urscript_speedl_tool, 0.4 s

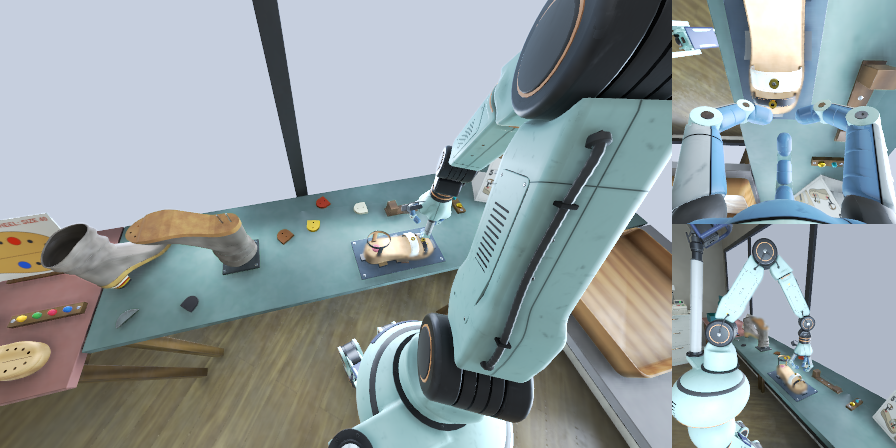R 279 601 385, 1 100 -3, 29 2 96, 30, tips 0 -23 132, 20 11 133, -20 12 132. Base. Camera 717, 0 84 55, 100 0 0

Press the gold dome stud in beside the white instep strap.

speedl(in_tool([-0.141, 0.202, 0.047, -0.02, 0.01, 0.00]), a=5)
rq_move(202)
set_thumb([0.000, 0.000, 0.000])
set_index([0.000, 0.000, 0.000])
set_middle([0.000, 0.000, 0.000])
set_base([0.000, 0.000, 0.000])
